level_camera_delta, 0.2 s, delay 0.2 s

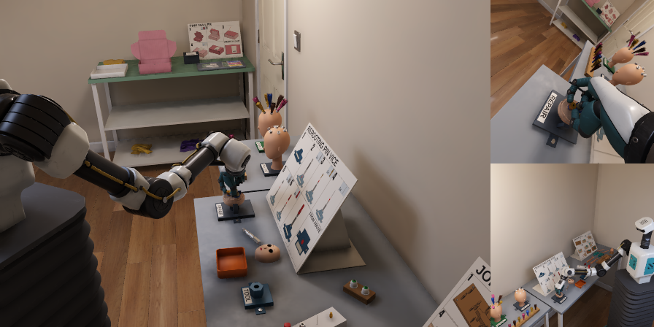R -78 713 1285, -1 100 5, -15 -5 99, 0, tips 8 36 107, 27 56 109, 7 44 70, -10 41 62, -22 41 56. Base. Camera 778, -2 42 91, 100 4 0

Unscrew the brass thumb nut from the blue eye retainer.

R500500500500500500508t509495499i491507500m500500500r500500500l500500500 B500500500
